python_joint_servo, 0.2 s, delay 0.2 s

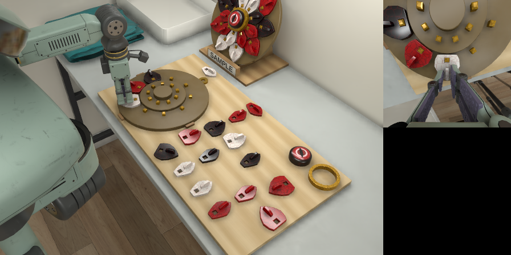R joints -100 101 82 115 77 92 14, 554 286 57, 0 0 -100, -50 -87 0, 15. Torso joints 590. Base. Camera 95 -487 787, 49 51 -71, 71 -70 -2
arm.servo_j([-1.745, 1.762, 1.439, 2.010, 1.340, 1.606, 0.241])
arm.gripper.move(0.015)
torso.move(0.590)
base.move(0.000, 0.000, 0.000)

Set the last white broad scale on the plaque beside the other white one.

arm.servo_j([-1.681, 1.815, 1.378, 2.020, 1.265, 1.631, 0.150])
arm.gripper.move(0.019)
